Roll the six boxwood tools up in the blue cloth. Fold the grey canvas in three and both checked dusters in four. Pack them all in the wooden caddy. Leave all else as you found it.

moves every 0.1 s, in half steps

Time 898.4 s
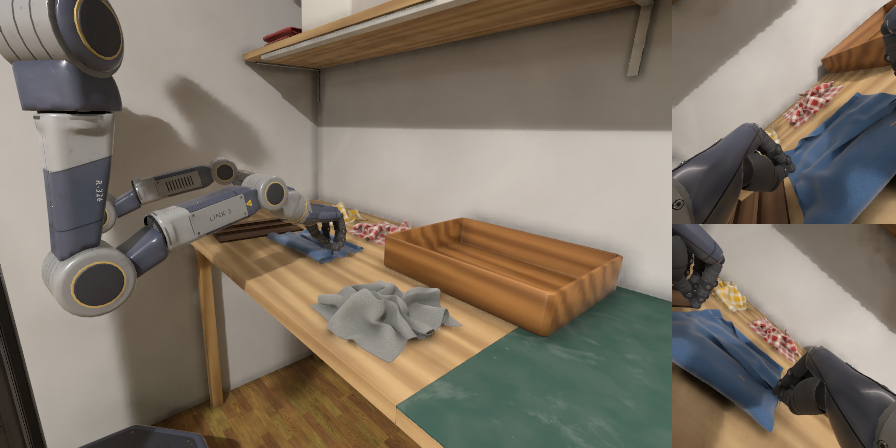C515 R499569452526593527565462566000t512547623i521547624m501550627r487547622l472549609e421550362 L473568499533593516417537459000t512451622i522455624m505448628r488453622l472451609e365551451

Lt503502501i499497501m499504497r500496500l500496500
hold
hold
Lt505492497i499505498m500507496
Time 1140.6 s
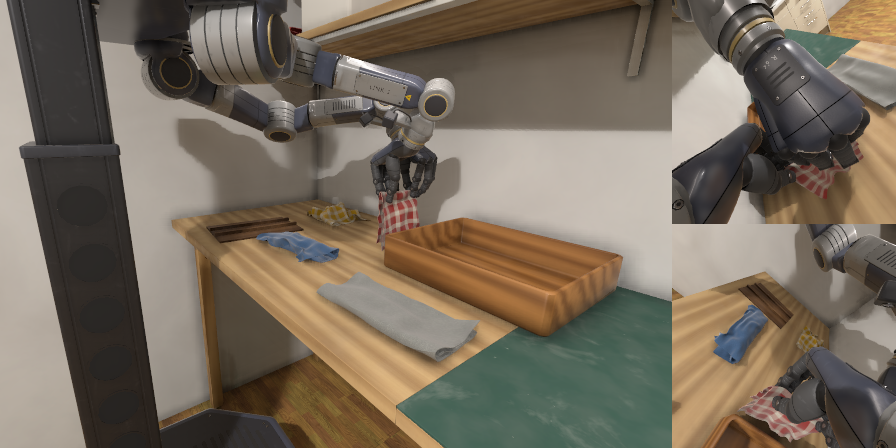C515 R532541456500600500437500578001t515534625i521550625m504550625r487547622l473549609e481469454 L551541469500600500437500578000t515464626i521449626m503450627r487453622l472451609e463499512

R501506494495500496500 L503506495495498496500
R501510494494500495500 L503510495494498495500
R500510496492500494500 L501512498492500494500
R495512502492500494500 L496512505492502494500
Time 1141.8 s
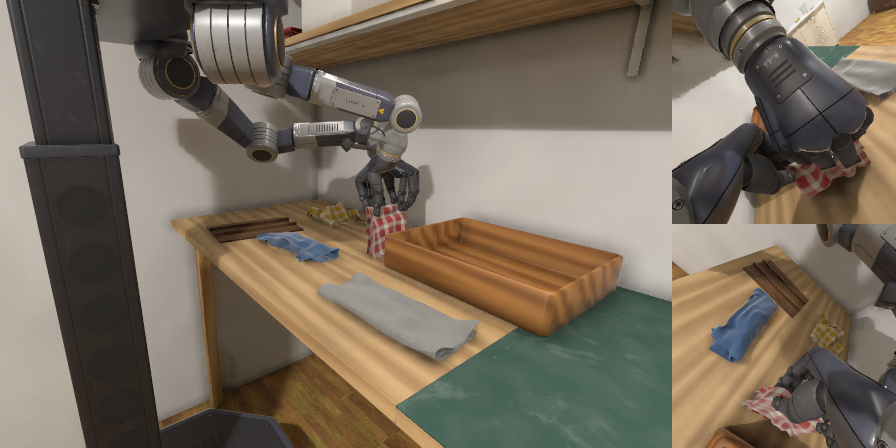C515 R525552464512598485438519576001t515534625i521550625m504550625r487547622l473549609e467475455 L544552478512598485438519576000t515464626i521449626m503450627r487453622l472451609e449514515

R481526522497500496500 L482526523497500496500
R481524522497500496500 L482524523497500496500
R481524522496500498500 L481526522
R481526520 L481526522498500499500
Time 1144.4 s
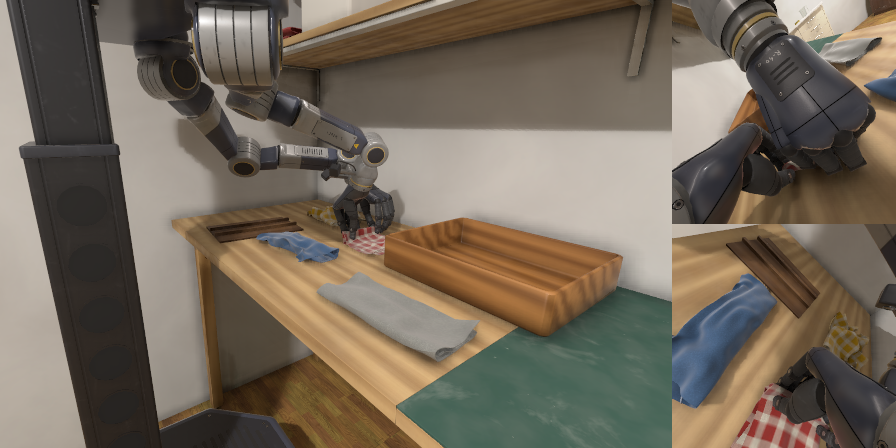C515 R512572482514597482438523576004t514535625i521553626m504555625r487556622l472556609e458486453 L532572496514597482438523575002t516462625i521445626m504446626r487447622l472444609e436524516

R499492497503500504500t500492500i500512499m500509500r500508499 L499492497504500502500t499513499i500484499m500486499
R499488497505498504500t500499500i500503499m500501500r500502500l500503500 L499488497503500504500t500503500i500495500m500498500r500496500l500497500
R502482496505500504500t500494501i500505500m500505501r500509500l501509500 L500482496505500504500t500506500i500496500m500495500r500492500l500492500
R502474496507500503500t500490500i500509499m500510500r500511500l500511500e509478504 L500474496506500505500t500510500i500492500m500491500r500490500l500488500
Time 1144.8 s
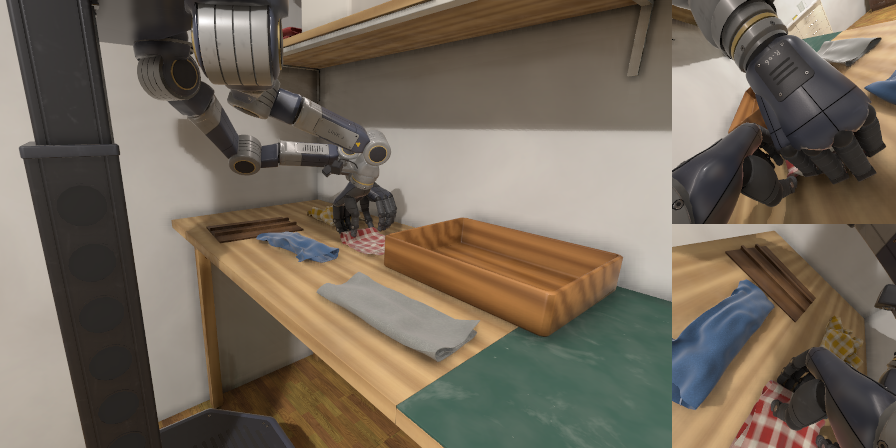C515 R512570482512598485438519576023t515528624i521566626m504566625r487564622l472565610e459484453 L531570496512598485438519576024t515473624i521433625m504434625r487436622l472434609e436523517

R502464496508500506500i500510500l500511500 L500464496508500506500t500510500r500490500e509474518
R500458496508500506500r500507500l500507500 L500456496510500507500i500494500r500493500l500493500
R502454496508500506500t500497500 L500452496510500507500
R500454496508500506500 L500454496508500506500
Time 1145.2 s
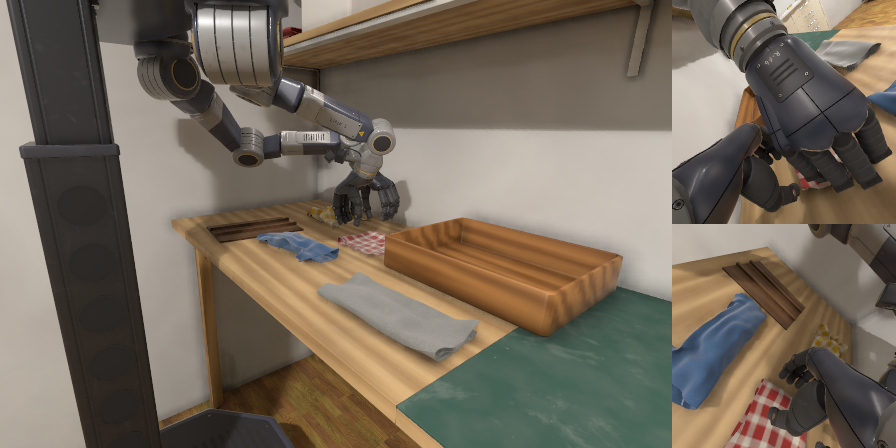C515 R512562482508599491437512577043t515518624i521576625m504576625r487576621l472578610e460478454 L532562496507599491437511577043t515482624i521424625m504424625r487425622l472422610e438517520

R500460496506500505500 L502460496506500505500
R499470497505500504500 L500470496505500504500
R501484498503500504500 L500484496
hold
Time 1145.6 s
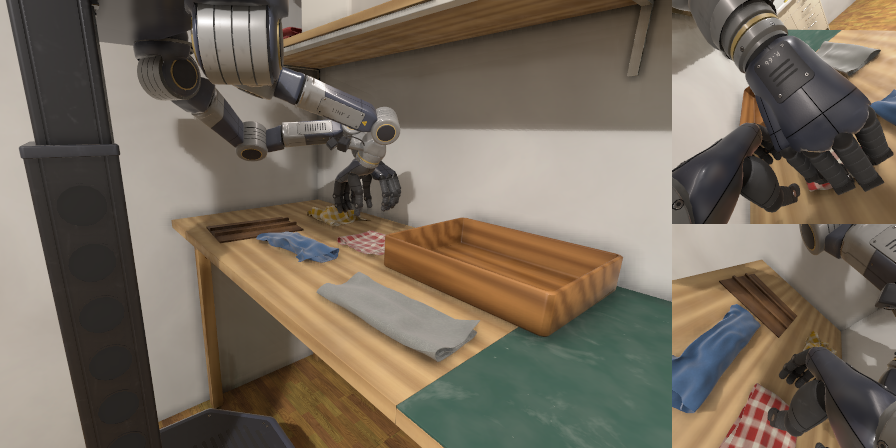C515 R512554482503600496437505577044t515517624i521576625m504576625r487577621l473578610e461475454 L532555496504600496437506577044t515483624i521424625m504424625r487424622l472421610e440513522

hold
R499500497
hold
hold
Re498512499
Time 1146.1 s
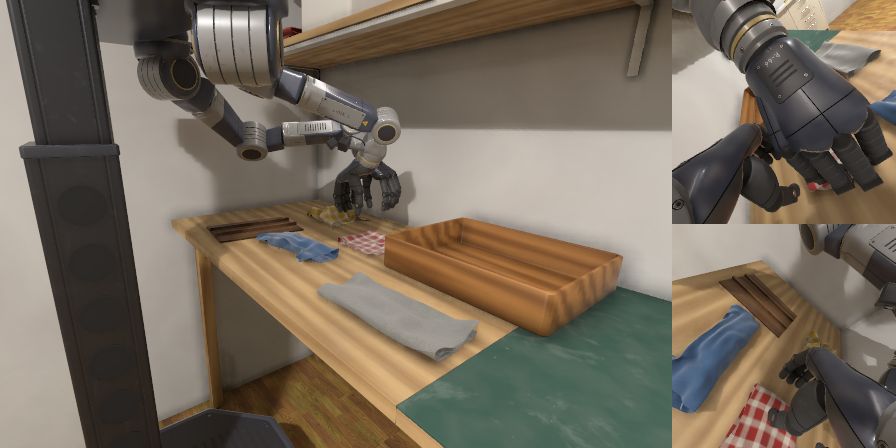C515 R512555482503600496437505578044t515517624i521576625m504576625r487577621l473578610e461475454 L532555496503600496437506577044t515483624i521424625m504424625r487424622l472421610e440513522

Re492530498
Re487548496
Re492558494
R499500497500502500500t500495500i500506500m500506500r500505500l500506500e495550493 L496498500t500506500i500494500m500494500r500494500l501494500
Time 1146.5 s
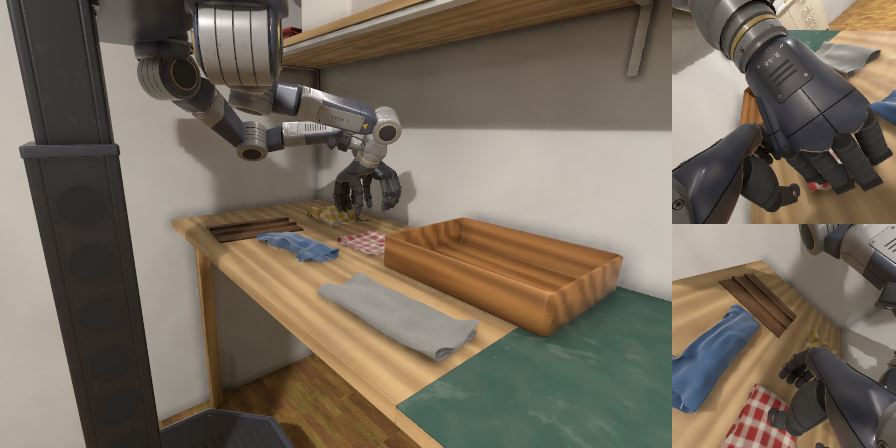C515 R512555482503600496437505578045t515517624i521576625m504576625r487577621l473578610e458484453 L532555496504600495437506577044t515483624i521424625m504424625r487423622l472421610e440513522

R501498498502508501500t500492500i500508500m500508500r500508500e495524496 L488496507500492500500t500508500i500492500m500492500r500492500l501492500
R500494500504514502500l500506500 L482494514500486500500
R499492502504518502500l500504499 L476492517498482499500r500496500
R498490504504520502500 L472492522499478497500
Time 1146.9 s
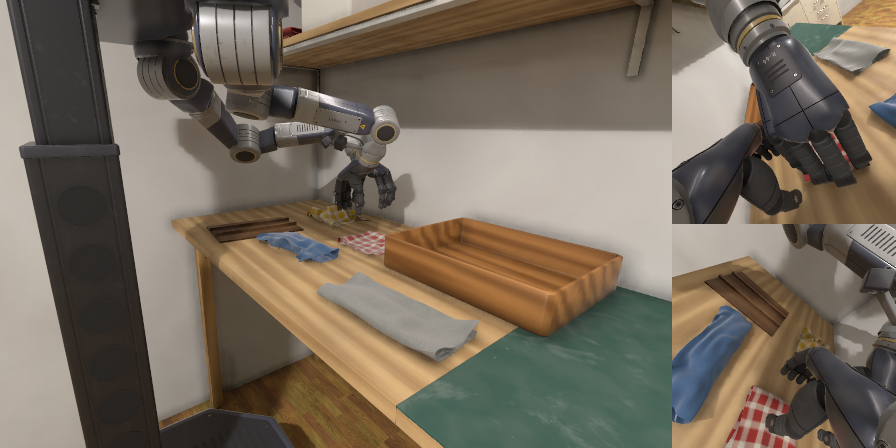C515 R512554483502600497444503583059t515510624i521584625m504584625r487585621l473586610e456486453 L528554499504600495430506571059t514490624i521416625m504416625r487416622l473413610e434515523

R499490502504524502500e488502497 L468490525499476497500e453512510
R501490503504526502500 L465490525498476499500e451508509
R501490503504526502500 L465490527498474499500
R501490503505528503500 L464488529499472497500
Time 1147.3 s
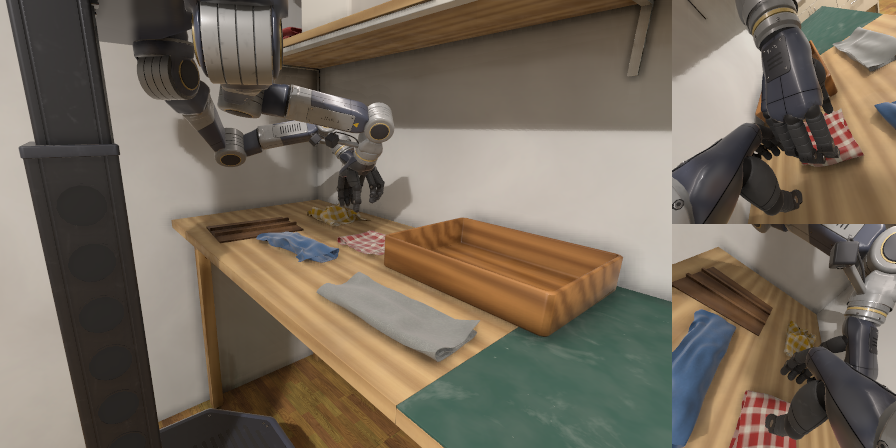C515 R512551484500600500464500593060t515509624i521584625m504584625r487585621l473587609e453485452 L520551506507600495416509554059t515490624i521416625m504416625r487415622l473413610e423518525

R501490503505530503500 L461488530499470497500
R500488504506530501500 L459488529499468497500
R498488504506530501500 L458488531499468497500
R498488504506532501500e474482494 L457488533499468497500e449512491
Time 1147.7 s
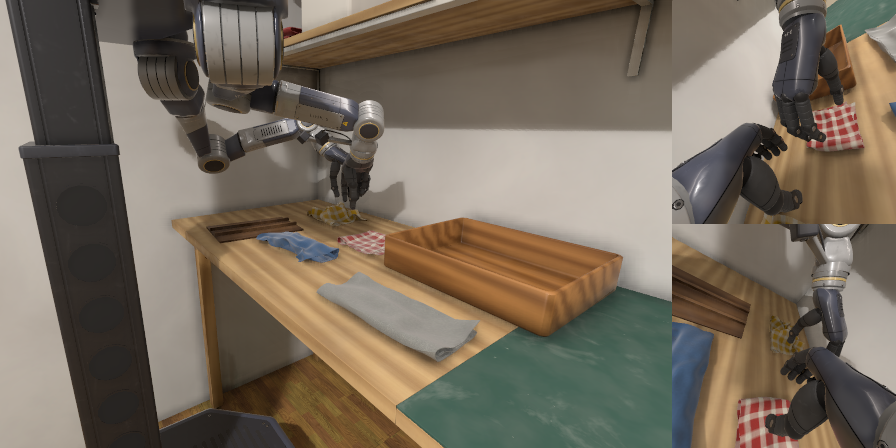C515 R512549485499600505487495599060t515509624i521584625m504584625r487585621l473587609e448483451 L511549513511599496406511532059t515490624i521416625m504416625r487415622l473413610e410523523

R500486504506532501500e469480491 L457488533498468499500
R500486504507532499500e468484489 L457488533501468498500
R501488503505532498500 L460488532501468498500
R501488503505530498500 L460488532499470497500
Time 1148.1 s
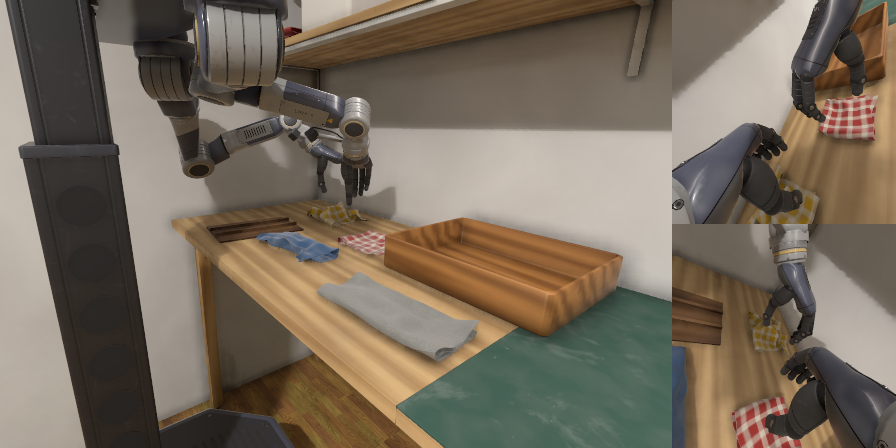C515 R512547487501600509509491599060t515509624i521584625m504584625r487585621l473587609e441479448 L503547520513599499401513511059t515490624i521416625m504416625r487415622l473413610e399526519

R498490504505530498500 L461488530499470497500
R498490504505530498500 L462488528501470498500
R498488504505528498500e474482485 L465490527501472498500
R498490504504526500500e476486486 L465490525501474498500
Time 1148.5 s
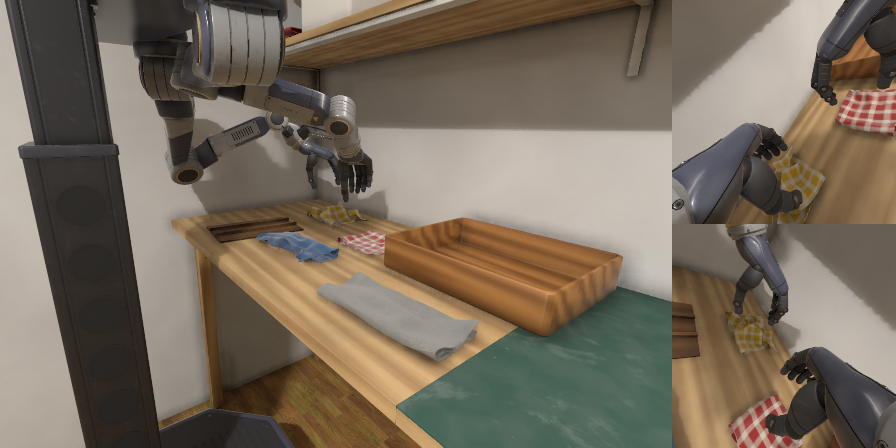C515 R512544489504599513533487594060t515509624i521584625m504584625r487585621l473587609e433476445 L494544528516599502402516486059t515490624i521416625m504416625r487415622l473413610e392530514

R501492503504524500500e475510483 L468492525501476498500
R501490503504520497500e471518482 L472492522501478498500e483506485
R499492502504518497500 L475492519503480499500
R497494501504518497500 L476492517502484501500
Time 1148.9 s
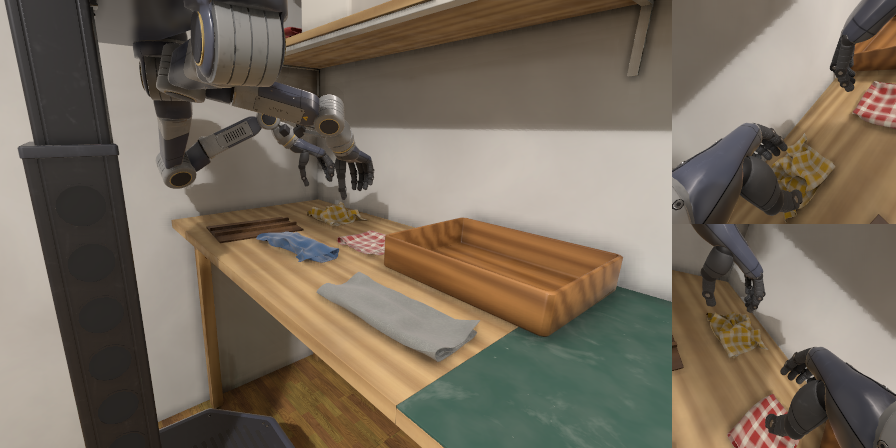C515 R513543490507599514547484587060t515509624i521584625m504584625r487585621l473587609e428478441 L488543534516599505406517470059t515490624i521416625m504416625r487415622l473413610e388532509

R500492500504514497500 L482492514500486500500
R498496499501510498500 L487496509500490500500
hold
hold
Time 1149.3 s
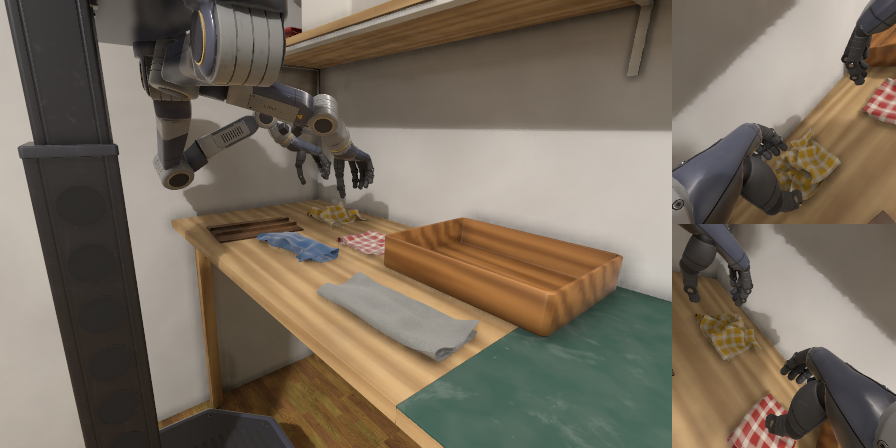C515 R513542490509598515552483583060t515509624i521584625m504584625r487585621l473587609e425476439 L486542536516599506408517465059t515490624i521416625m504416625r487415622l473413610e387532508

L500498496500500500500
R501498498
L499498497
R501502494502500501500
R501506485504500500500
R503508475510502498500
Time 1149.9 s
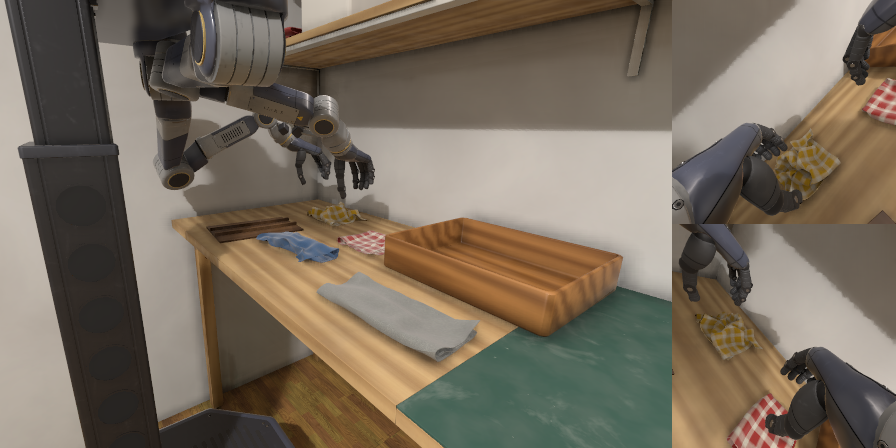C515 R513543489509598516552482583060t515509624i521584625m504584625r487585621l473587609e425478439 L486542536516599506408517465059t515490624i521416625m504416625r487415622l473413610e387532508

R509508469515502496500
R513502464516502494500
R518492462518502491500
R520482463520500485500
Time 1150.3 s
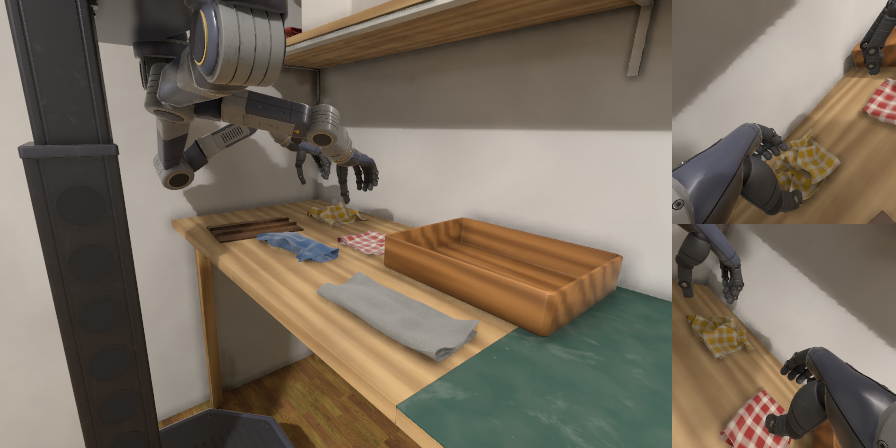C515 R516543482514595527552469580060t515509624i521584625m504584625r487585621l473587609e423489436 L486542536516599506408517465059t515490624i521416625m504416625r487415622l473413610e387532508

R521476466519498483500e494552479
R517474470516498486500e499540484
R512478479512500490500e500530487
R505488489507500495500e499516493
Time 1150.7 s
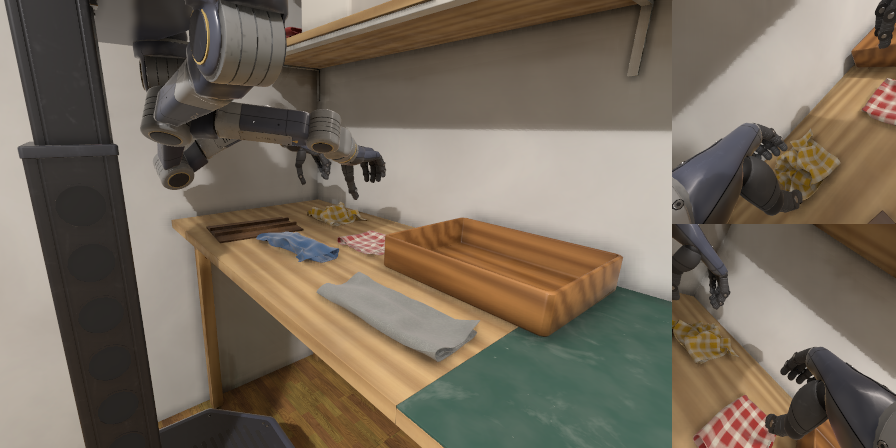C515 R520538477524589539547455575060t515509624i521584625m504584625r487585621l473587609e422499431 L486542536516599506408517465059t515490624i521416625m504416625r487415622l473413610e387532508

R502496496
hold
hold
hold
hold
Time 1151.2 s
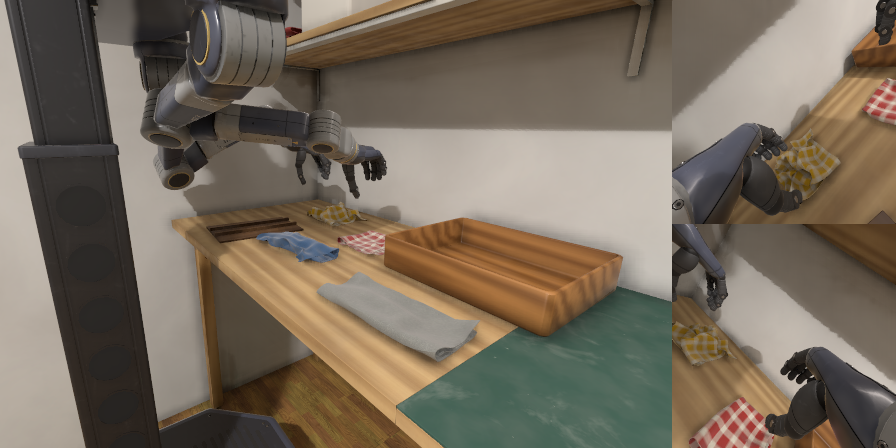C515 R520537477525588540547453575060t515509624i521584625m504584625r487585621l473587609e422499431 L486542536516599506408517465059t515490624i521416625m504416625r487415622l473413610e387533508

R502498496501498498500
R504496497499498497500
R505492498498498495500
R506490501497494492500
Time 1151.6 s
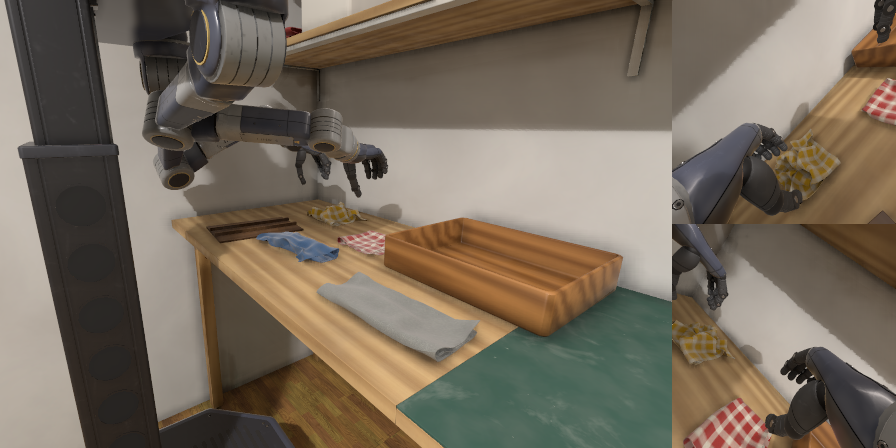C515 R521536477527588539544453576060t515509624i521584625m504584625r487585621l473587609e423500432 L486542536516599506408517465059t515490624i521416625m504416625r487415622l473413610e387533508

R509488500495492491500
R513486500495492488500
R515486501492490485500
R516484499490488484500
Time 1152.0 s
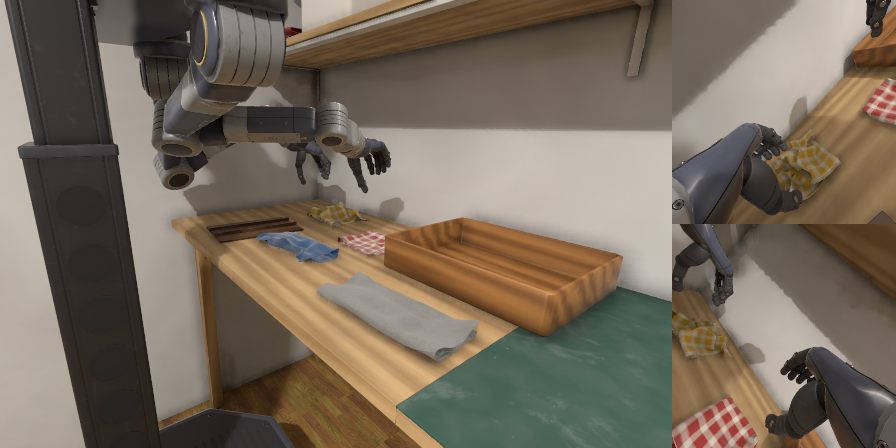C515 R524533478532587536534453582060t515509624i521584625m504584625r487585621l473587609e426504432 L486542536516599506408517465059t515490624i521416625m504416625r487415622l473413610e387533508

R516482499488488483500e523526502
R517482497487486480500e524532501
R518482495485484480500e528532502
R519484494482484478500e530534501
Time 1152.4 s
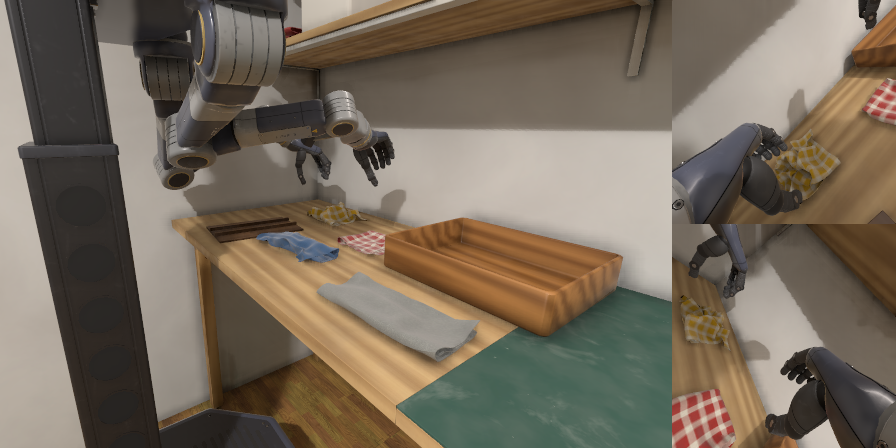C515 R529529477542586531517459590060t515509624i521584625m504584625r487585621l473587609e431510433 L486542536516599506408517465059t515490624i521416625m504416625r487415622l473413610e387532508

R520486492478482476500e533536501
R518486491476482475500e537536498
R518488486473480473500e538538496
R515492483469480472500e540540491
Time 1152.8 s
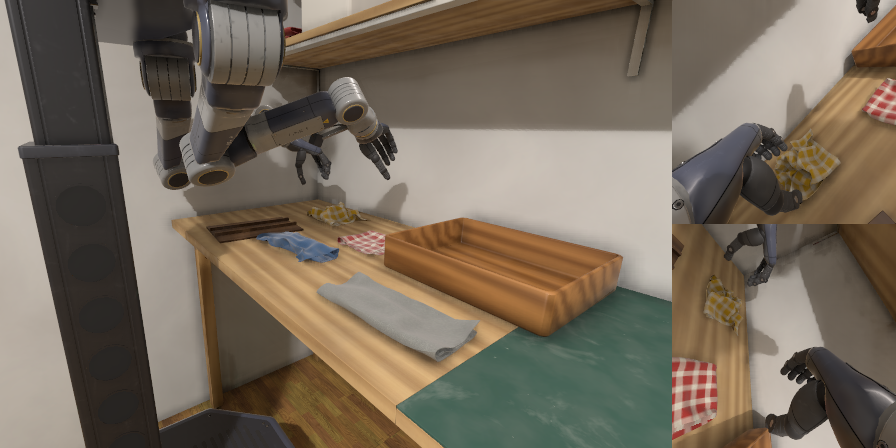C515 R534527475555581521497477597060t515509624i521584625m504584625r487585621l473587609e439518433 L486542536516599506408517465059t515490624i521416625m504416625r487415622l473413610e387532508

R515496478467480473500e544542488
R514500476463480475500e546542487
R512506470459480475500e548540483
R511510463454480475500e546540478
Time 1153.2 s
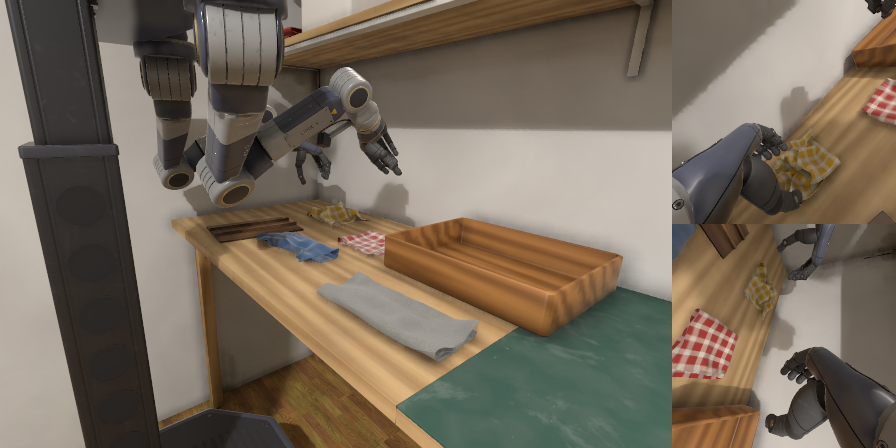C515 R537527469568573506480510598060t515509624i521584625m504584625r487585621l473587609e448527429 L486542536516599506408517465059t515490624i521416625m504416625r487415622l473413610e387532508

R510512461451480476500e548540474
R509512458451480476500e550540471
R508512455452482479500e548538465
R508508457457484479500e549534464
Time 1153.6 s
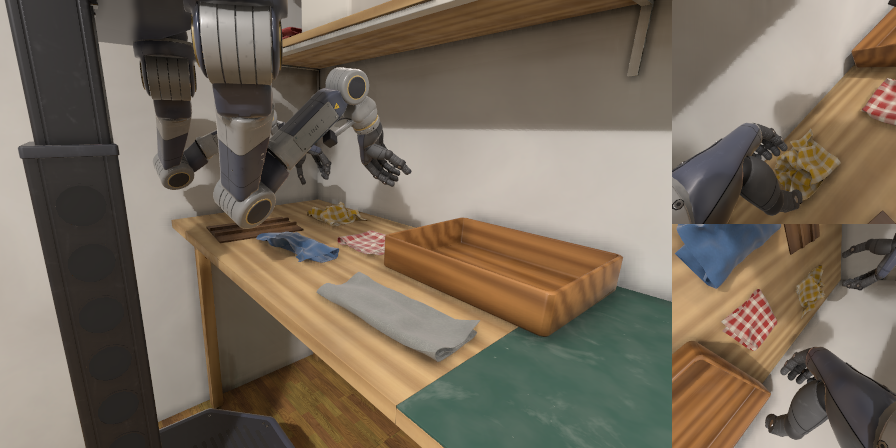C515 R539529459580560492472548583060t515509624i521584625m504584625r487585621l473587609e459536422 L486542536516599506408517465059t515490624i521416625m504416625r487415622l473413610e387532508

R508502466463486480500e547530463
R510496478472486480500e546526465
R510488494485486480500e544522464
R508482511498484481500e544520464
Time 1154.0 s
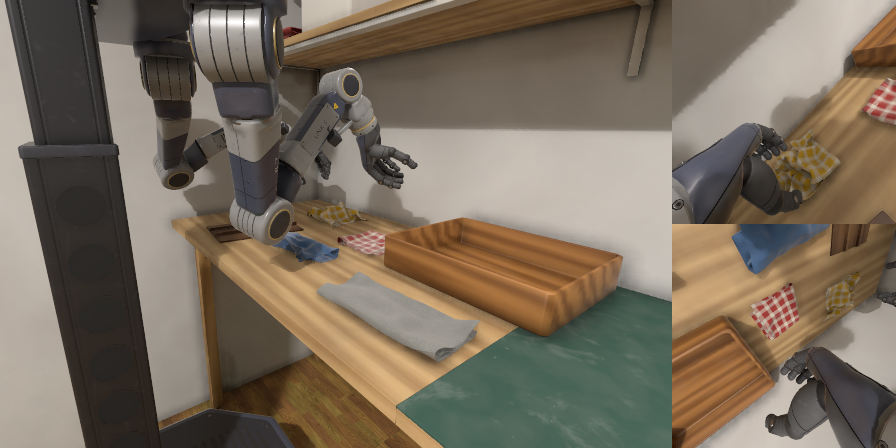C515 R542528456588547491473565571060t515509624i521584625m504584625r487585621l473587609e469542414 L486542536516599506408517465059t515490624i521416625m504416625r487415622l473413610e387532508

R503476526507480481500e543516466
R497472538515478483500e540514464
R486472547522476486500e536512462
R476476549527472491500e533512460
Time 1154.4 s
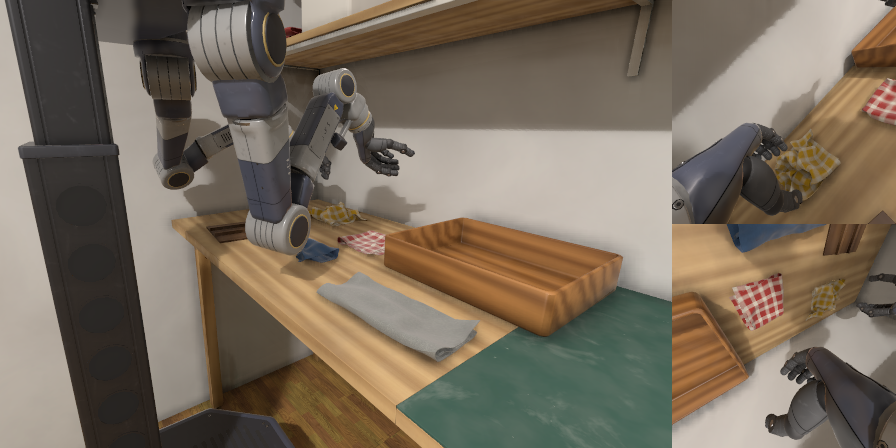C515 R540521467593534513468560573060t515509624i521584625m504584625r487585621l473587609e478545406 L486542536516599506408517465059t515490624i521416625m504416625r487415622l473413610e386532508

R464484547527472495500e529512459
R454494544527474504500e525510457
R445506540528476516500e520508454
R439522535528480529500e515508452
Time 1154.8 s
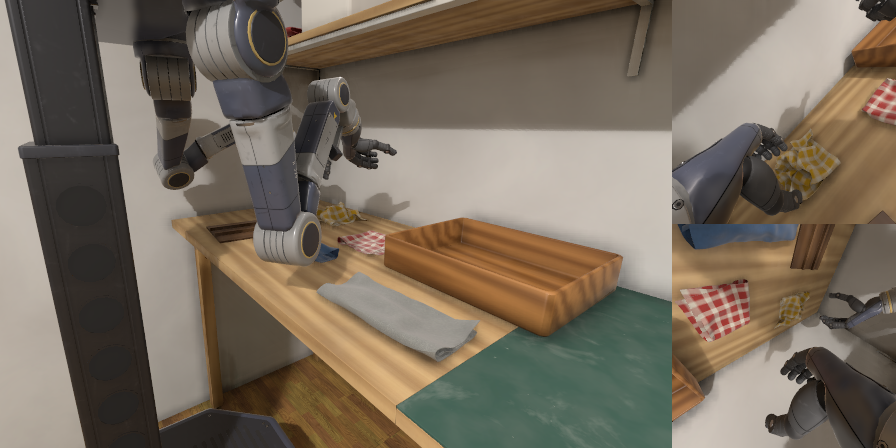C515 R531521476588533534453545576060t515509624i521584625m504584625r487585621l473587609e483548396 L486542536516599506408517465059t515490624i521416625m504416625r487415622l473413610e386532508

R438536528527486544500e508508451
R441546520526496557500e503506453
R442550514523504571500e495506455
R441548511522510582500e489506459
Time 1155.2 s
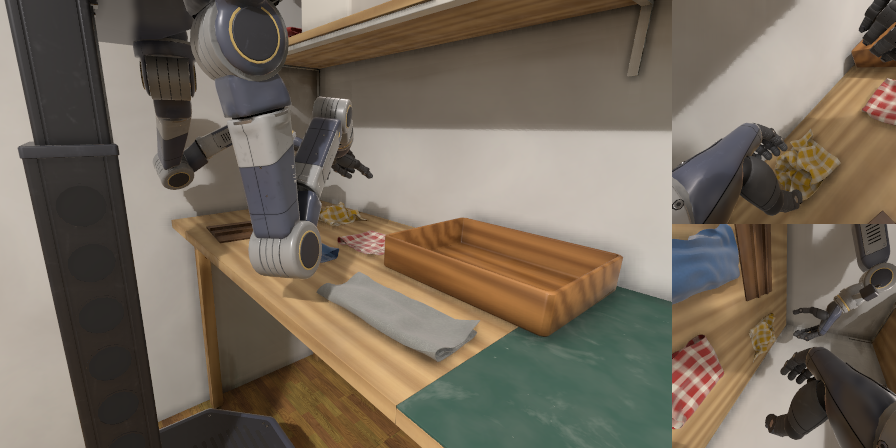C515 R517531482567558546440506579060t515509624i521584625m504584625r487585621l473587609e484549386 L486542536516599506408517465059t515490624i521416625m504416625r487415622l473413610e387532508

R442542510522516588500e485504462
R443532508519518594500e481504466
R446518507518520596500e476504473
R449506509517520597500e474502476
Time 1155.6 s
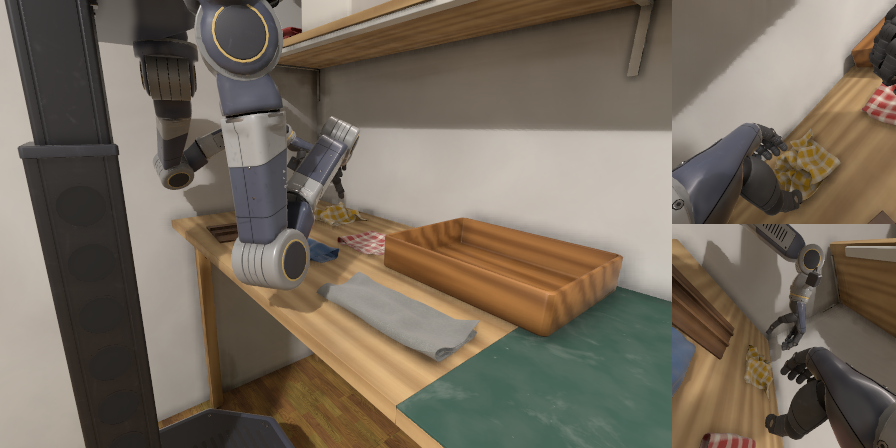C515 R501540485515584552471453583060t515509624i521584625m504584625r487585621l473587609e479550379 L486542536516599506408517465059t515490624i521416625m504416625r487415622l473413610e387532508

R455492509516520599500e474502481
R464480509516520599500e471502486
R475472510515520596500e466502492
R488468510515520587500e461500499
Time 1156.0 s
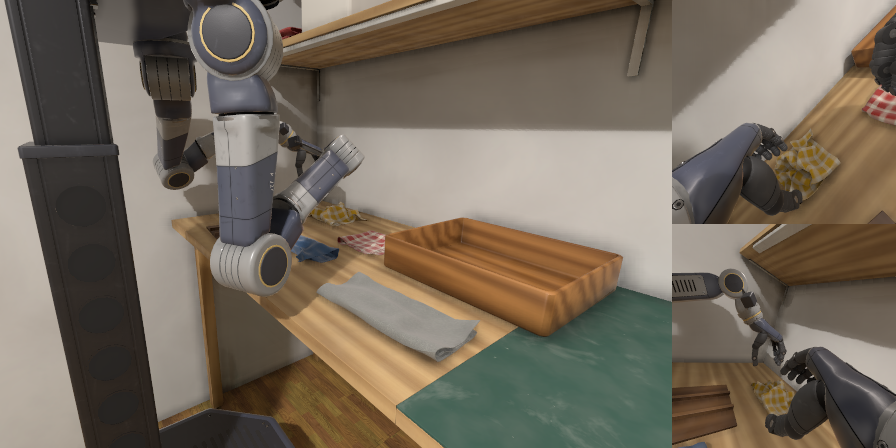C515 R492535488465569564525441577060t515509624i521584625m504584625r487585621l473587609e473550376 L486542536516599506408517465059t515490624i521416625m504416625r487415622l473413610e387532508

R501466507515520574500e452500503
R513470502516522554500e439498515
R528468498516526535500e421494530
R529480494507524503500e423486540
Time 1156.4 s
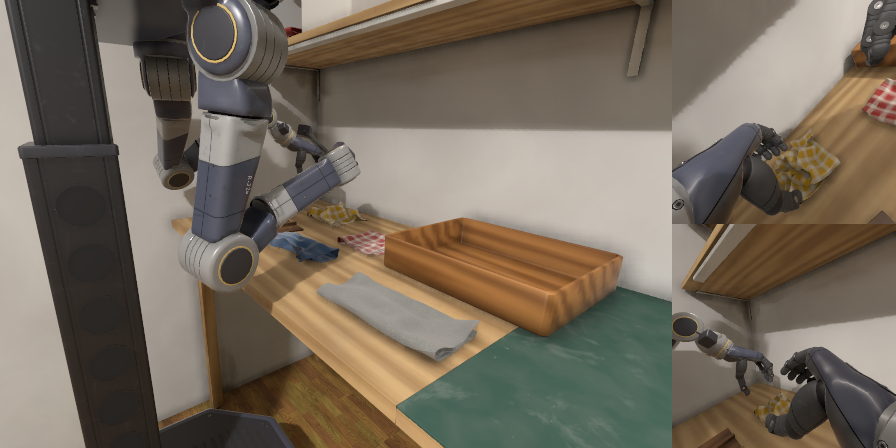C515 R496528490457548577555447564060t515509624i521584625m504584625r487585621l473587609e459550379 L486542536516599506408517465059t515490624i521416625m504416625r487415622l473413610e387533508

R531494491498522481500e430482544
R536500486493520472500e434478548
R536504482489520468500e441476549
R535506479487518467500e445472549
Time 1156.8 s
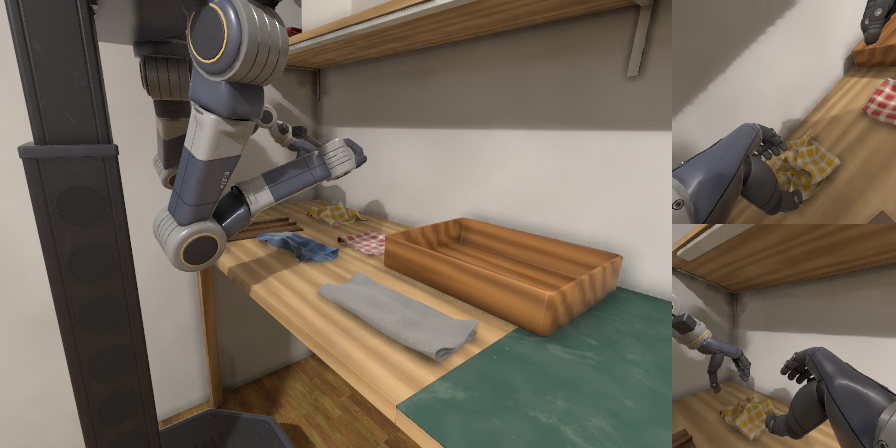C515 R504529487481559579553439559060t515509624i521584625m504584625r487585621l473587609e445545389 L486542536516599506408517465059t515490624i521416625m504416625r487415622l473413610e387532508

R534508476484516470500e453470551
R534508476483516472500e460468550
R533508474481514475500e466468548
R531508473480512477500e470466548
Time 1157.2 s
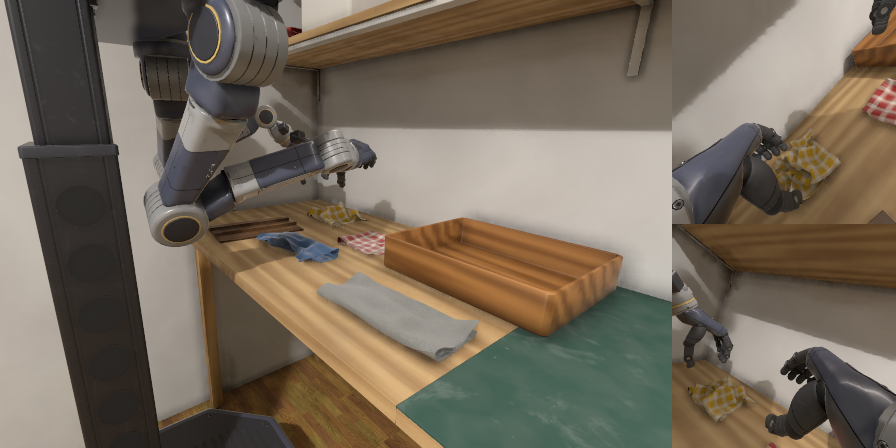C515 R513531482503571571547437562060t515509624i521584625m504584625r487585621l473587609e435538400 L486542536516599506408517465059t515490624i521416625m504416625r487415622l473413610e387532508

R527506471481512480500e474466545
R525506472484510483500e477468542
R522506473483508485500e483468540
R519506474484508488500e487470536
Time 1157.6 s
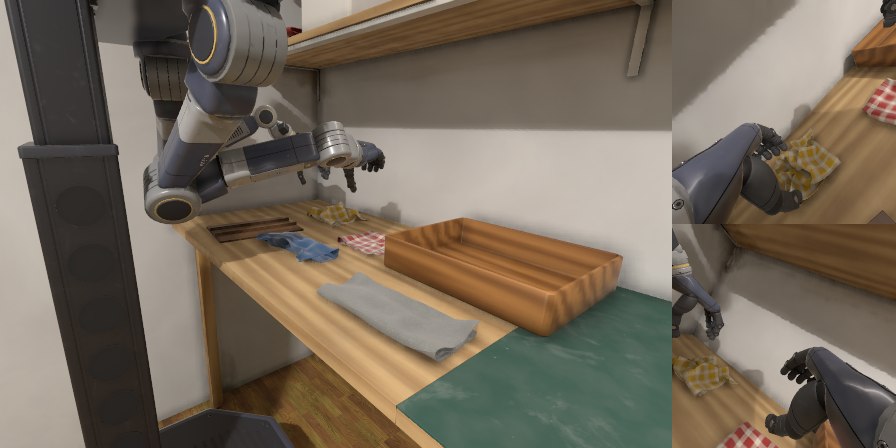C515 R519533476517578560543440567060t515509624i521584625m504584625r487585621l473587609e430531409 L486542536516599506408517465059t515490624i521416625m504416625r487415622l473413610e387532508

R517504475485506490500e489472532
R513504477486504493500e492474530
R510504478487504494500e494476526
R510504480489504495500e493480523
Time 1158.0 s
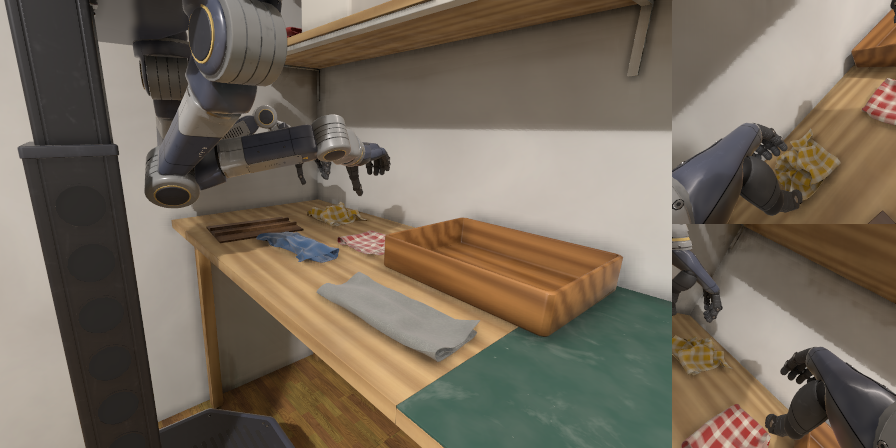C515 R522534471523583551543445571060t515509624i521584625m504584625r487585621l473587609e428525416 L486542536516599506408517465059t515490624i521416625m504416625r487415622l473413610e387532508

R508502484491504496500e497482521
R504500487493502497500e497486514
R503500488e498488513
R503502490496500498500e500492509
